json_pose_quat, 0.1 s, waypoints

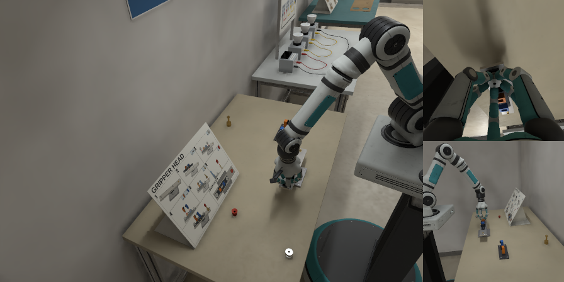R 386 274 93, 2 -18 -98, 46 -87 17, 22, tips 0 -16 145, 17 -6 145, 13 16 147, -11 17 147, -16 -4 146. Base. Camera 113 1067 1004, 49 -59 -64, -82 -57 -9
{"arm": {"position": [0.386, 0.274, 0.093], "rotation": [0.090, 0.967, 0.238, -0.014], "gripper": 0.022, "thumb": [0.000, -0.016, 0.145], "index": [0.017, -0.006, 0.145], "middle": [0.013, 0.016, 0.147], "ring": [-0.011, 0.017, 0.147], "little": [-0.016, -0.004, 0.146]}, "base": [0.000, 0.000, 0.000]}

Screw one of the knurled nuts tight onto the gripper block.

{"arm": {"position": [0.388, 0.271, 0.092], "rotation": [0.091, 0.992, -0.088, 0.018], "gripper": 0.006, "thumb": [-0.001, -0.008, 0.141], "index": [0.008, 0.004, 0.140], "middle": [0.003, 0.001, 0.137], "ring": [0.002, 0.003, 0.137], "little": [-0.005, 0.002, 0.139]}}
